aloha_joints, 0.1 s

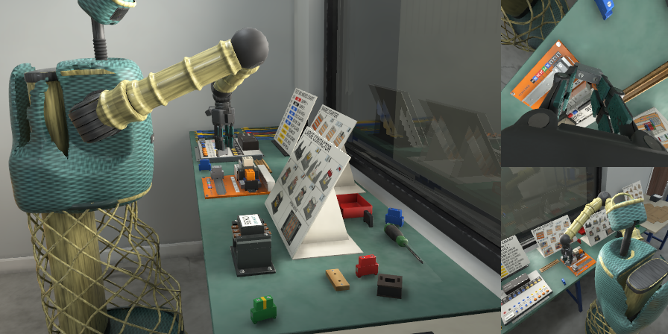R joints 113 9 76 121 105 70 -22, 456 176 140, 0 0 -100, 78 62 0, 36. Torso joints 621. Base. Camera 498 -1692 565, 3 96 -27, 100 -4 -3
[1.977, 0.161, 1.323, 2.114, 1.841, 1.218, -0.384, 0.32, 0.621, 0.000, 0.000, 0.000]

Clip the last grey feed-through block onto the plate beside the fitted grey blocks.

[2.015, 0.230, 1.316, 2.175, 1.869, 1.218, -0.265, 0.23, 0.621, 0.000, 0.000, 0.000]
